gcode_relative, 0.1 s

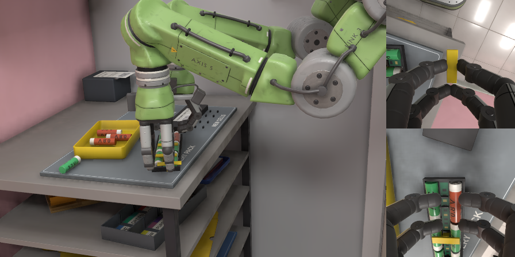R 433 -73 40, 8 2 -100, -97 -22 -8, 18, tips 18 -17 132, 18 17 131, -18 17 131, -18 -18 131. L 393 166 63, 0 0 -100, -23 97 0, 7, tips 19 13 146, 18 -10 146, -18 -5 146, -18 5 145. Base. Camera 117 1002 425, 23 -92 -32, -97 -23 -5

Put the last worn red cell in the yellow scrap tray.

T1 G91 G1 X-0.4 Y-0.2 Z0.2 A0.3 B-1.3 C0.0 S17.4
T2 G91 G1 X0.0 Y0.0 Z0.0 A0.0 B0.0 C0.0 S0.0
